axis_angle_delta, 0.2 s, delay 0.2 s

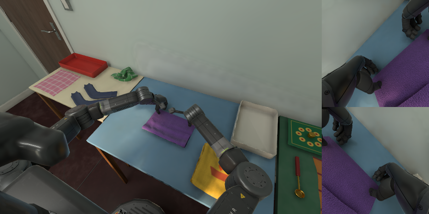R 634 -87 17, 0 0 -100, 98 18 0, 30, tips 15 25 124, 21 69 125, 4 70 125, -13 70 121, -28 72 109. L 642 101 18, -1 0 -100, -98 20 1, 30, tips 15 -25 124, 21 -69 125, 4 -69 125, -13 -69 122, -27 -72 110. Base. Camera 117 -206 725, 58 34 -74, 45 -89 -5

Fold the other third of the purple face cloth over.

right position: 0.0 0.0 -0.2; gripper: 3.1; thumb: -0.1 -0.1 0.0; index: 0.0 0.0 0.0; middle: 0.0 -0.1 0.0; ring: 0.0 0.0 0.0; little: 0.0 0.0 0.0
left position: 0.0 0.0 -0.3; gripper: 3.0; thumb: 0.0 0.1 0.0; middle: 0.0 0.0 0.0; ring: 0.0 0.1 0.0; little: 0.0 0.1 0.0
base: 0.0 0.0 0.0
